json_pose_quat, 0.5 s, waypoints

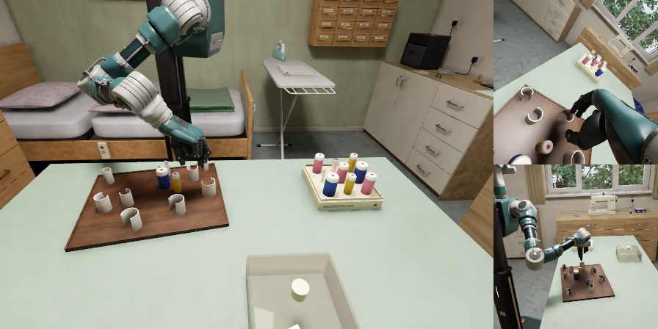R 190 -460 121, 1 0 -100, 92 40 0, 31, tips 15 24 125, 24 70 125, 6 70 125, -10 40 66, -21 39 59. Base. Camera 473 -997 487, -19 82 -54, 97 24 3
{"arm": {"position": [0.190, -0.460, 0.121], "rotation": [0.003, 0.549, 0.836, 0.001], "gripper": 0.031, "thumb": [0.015, 0.024, 0.125], "index": [0.024, 0.070, 0.125], "middle": [0.006, 0.070, 0.125], "ring": [-0.010, 0.040, 0.066], "little": [-0.021, 0.039, 0.059]}, "base": [0.000, 0.000, 0.000]}

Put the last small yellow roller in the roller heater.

{"arm": {"position": [0.138, -0.468, 0.094], "rotation": [0.000, 0.475, 0.880, -0.001], "thumb": [0.015, 0.023, 0.125], "index": [0.024, 0.070, 0.126], "little": [-0.021, 0.040, 0.059]}}
